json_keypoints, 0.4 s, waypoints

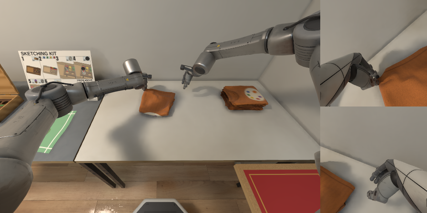R 773 -153 93, 3 20 -98, 99 -14 0, 30, tips 15 28 134, 25 74 136, 7 74 135, -11 75 131. L 798 106 47, 1 0 -100, -99 14 -1, 0, tips 17 -42 135, 25 -56 136, 6 -49 133, -11 -51 131. Base. Head 0 46. Camera 138 0 559, 69 0 -72, 0 -100 0
{"right": {"points": [769.0, -177.6, 210.8, 747.9, -149.7, 93.3, 797.1, -156.5, 93.4], "thumb": [14.8, 27.7, 134.1], "index": [25.1, 73.6, 135.6], "middle": [6.8, 73.7, 135.2], "ring": [-11.1, 74.6, 131.3]}, "left": {"points": [796.6, 106.9, 167.5, 788.4, 107.8, 47.3, 808.2, 105.1, 47.6], "thumb": [17.0, -41.8, 135.2], "index": [25.0, -56.0, 136.3], "middle": [5.8, -48.6, 133.5], "ring": [-11.2, -51.2, 131.1]}, "base": [0.0, 0.0, 0.000], "head": [0.001, 0.805]}

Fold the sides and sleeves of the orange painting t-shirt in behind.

{"right": {"points": [769.1, -177.6, 210.6, 747.8, -149.8, 93.2, 797.4, -156.6, 93.2], "thumb": [14.4, 27.0, 134.0], "ring": [-11.1, 74.2, 131.9]}, "left": {"points": [780.2, 117.4, 194.2, 771.7, 118.4, 74.1, 791.5, 115.7, 74.3], "thumb": [18.9, -61.3, 128.2], "index": [22.1, -43.7, 131.7], "middle": [5.8, -47.0, 132.6], "ring": [-11.3, -51.4, 130.9]}, "base": [0.0, 0.2, 0.000]}
